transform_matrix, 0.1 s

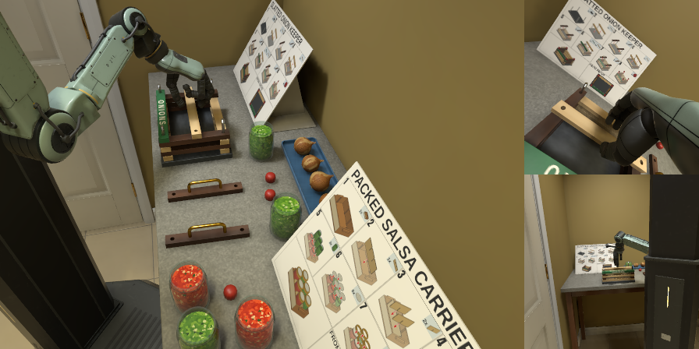R 120 474 127, 0 0 -100, 80 61 0, 35, tips 19 29 148, 30 83 150, 8 83 150, -13 48 79. Base. Camera 674 -303 711, -28 68 -68, 91 40 2
matrix: -0.606 0.796 -0.001 0.120 0.796 0.606 -0.004 0.474 -0.003 -0.003 -1.000 0.127; gripper: 0.035; thumb: 0.019 0.029 0.148; index: 0.030 0.083 0.150; middle: 0.008 0.083 0.150; ring: -0.013 0.048 0.079
base: 0.000 0.000 0.000

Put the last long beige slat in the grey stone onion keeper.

matrix: -0.606 0.796 0.000 0.121 0.796 0.606 -0.004 0.473 -0.003 -0.003 -1.000 0.113; thumb: 0.019 0.028 0.148; middle: 0.008 0.084 0.150; ring: -0.013 0.049 0.079
